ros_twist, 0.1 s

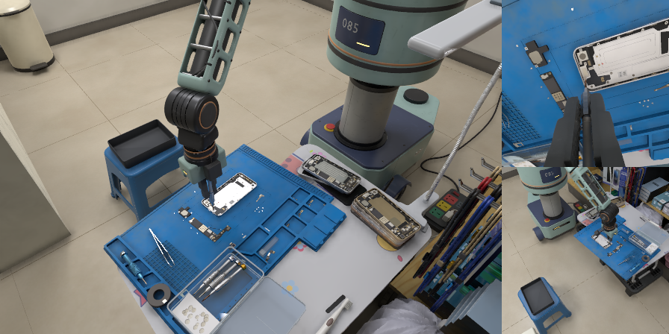R 707 73 479, 0 10 -100, -100 -2 -1, 10. Camera 945 521 1083, -44 -55 -71, -77 63 -1

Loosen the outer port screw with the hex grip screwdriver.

twist: {linear: {x: 0.006, y: -0.001, z: 0.000}, angular: {x: 0.05, y: -0.04, z: 1.18}}
gripper: {position: 0.000}
